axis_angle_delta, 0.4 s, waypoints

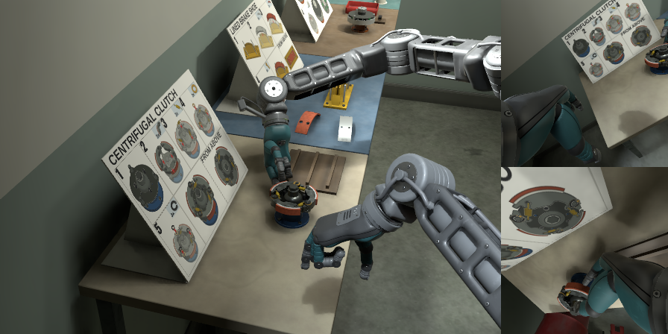R 513 -278 73, -10 99 -9, 1 -9 -100, 22, tips 15 21 125, 15 72 125, 6 43 74, -10 41 66. L 469 117 159, 0 0 -100, -95 30 0, 56, tips 15 2 124, 15 -95 126, 6 -43 74, -10 -40 66. Base. Camera 656 793 802, -6 -84 -55, -100 7 1

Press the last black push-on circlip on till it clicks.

right position: -0.6 -0.1 -0.9; rotation: 0.75 0.66 0.02 0.1; gripper: 2.1; thumb: 0.0 0.0 -0.1; index: 0.0 0.0 0.0; middle: 0.0 0.0 0.0; ring: 0.0 0.0 0.0
left position: 0.0 0.0 0.0; gripper: 5.6; thumb: 0.0 0.0 0.0; middle: 0.0 0.0 0.0; ring: 0.0 0.0 0.0
base: 0.0 0.0 0.0
